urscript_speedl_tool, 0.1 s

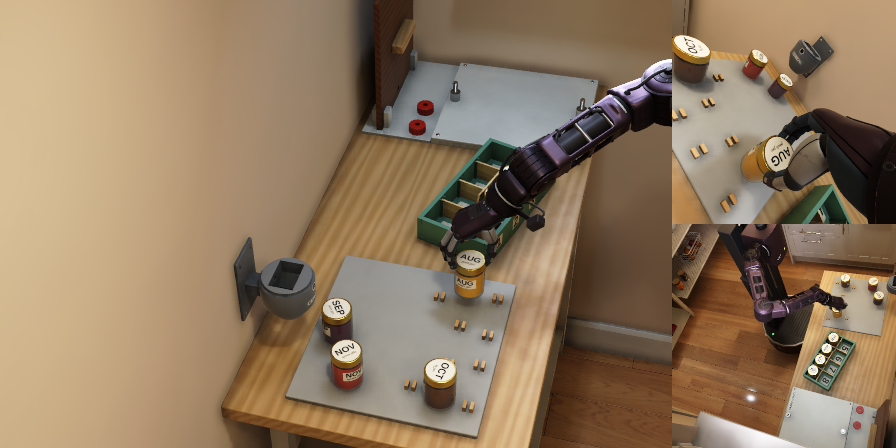R 171 1300 1371, 0 100 0, -100 0 -6, 45, tips 13 11 105, 20 69 105, 5 69 105, -8 35 47, -18 35 43. Base. Camera 1417, -3 66 75, 100 4 0

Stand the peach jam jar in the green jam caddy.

speedl(in_tool([-0.109, 0.004, -0.078, 0.00, 0.00, 0.00]), a=5)
rq_move(158)
set_thumb([0.000, 0.000, 0.000])
set_index([0.000, 0.000, 0.000])
set_middle([0.000, 0.000, 0.000])
set_ring([0.000, 0.000, 0.000])
set_little([0.000, 0.000, 0.000])
set_base([0.000, 0.000, 0.00])
